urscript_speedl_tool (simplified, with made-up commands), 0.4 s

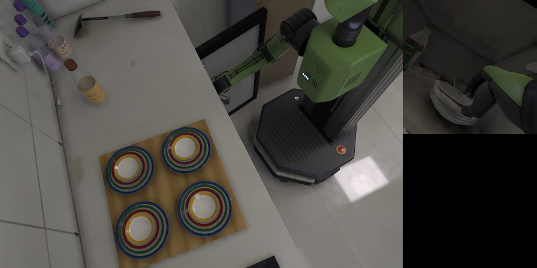R -202 1154 633, -61 70 -37, -60 -71 -36, 33, tips 13 18 124, 24 66 125, 6 66 125, -10 40 66. Base. Camera 1254, -10 90 42, 99 11 0

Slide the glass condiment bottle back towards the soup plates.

speedl(in_tool([0.015, 0.024, -0.044, 0.24, -0.10, 0.11]), a=5)
rq_move(192)
set_thumb([0.003, 0.020, 0.000])
set_index([0.000, 0.000, 0.000])
set_middle([0.000, 0.000, 0.000])
set_ring([0.000, 0.000, 0.000])
set_base([0.000, 0.000, 0.000])
